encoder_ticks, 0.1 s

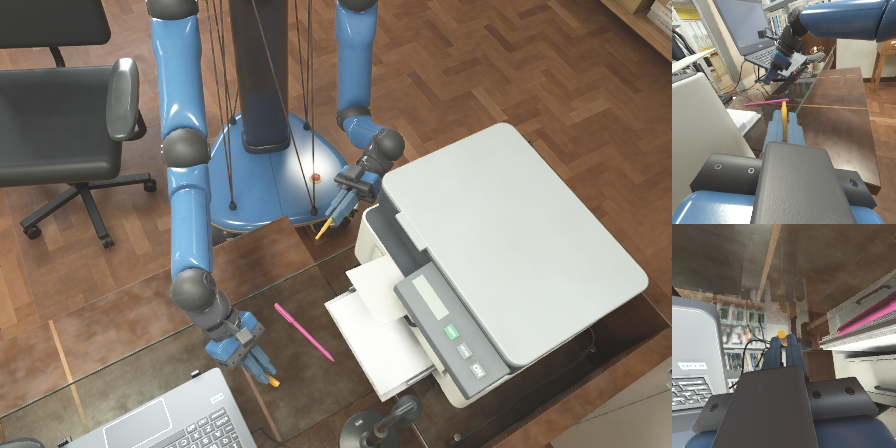R joints 3 70 30 30 -66 127, 875 -148 43, 57 43 -70, -69 72 -11, 10. L joints 0 11 123 54 -65 -59, 585 55 84, 67 -73 -9, -70 -60 -39, 8. Torso joints 382. Camera 1143 -147 1077, -47 17 -87, 23 97 7
2081,2849,2392,2395,1293,3493,10,2043,2168,3450,2657,1310,1375,8,382

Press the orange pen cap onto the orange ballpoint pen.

2092,2803,2512,2455,1176,3379,0,2043,2168,3450,2656,1310,1375,0,382
